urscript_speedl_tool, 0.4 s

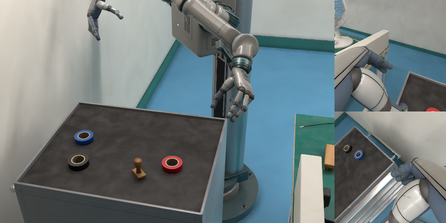R -238 627 1549, 62 57 -54, -78 52 -34, 93, tips 15 -10 122, 21 103 119, 4 105 123, -13 105 119, -28 101 98. L 139 695 1068, -60 70 -39, -46 9 88, 72, tips 15 -6 123, 24 -92 122, 6 -95 124, -9 -31 77, -18 -32 69. Camera 873, -2 55 84, 100 3 0

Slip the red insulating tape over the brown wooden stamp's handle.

speedl(in_tool([0.000, 0.000, 0.000, 0.00, 0.00, 0.00]), a=5) # right
rq_move(0) # right
set_thumb([0.000, 0.000, 0.000]) # right
set_index([0.000, 0.000, 0.000]) # right
set_middle([0.000, 0.000, 0.000]) # right
set_ring([0.000, 0.000, 0.000]) # right
set_little([0.000, 0.000, 0.000]) # right
speedl(in_tool([0.027, 0.048, 0.177, 0.23, -0.41, -0.51]), a=5) # left
rq_move(42) # left
set_thumb([0.000, 0.000, 0.000]) # left
set_index([0.000, 0.004, 0.001]) # left
set_middle([0.001, 0.003, 0.000]) # left
set_ring([0.000, -0.003, 0.003]) # left
set_little([0.000, 0.000, 0.000]) # left
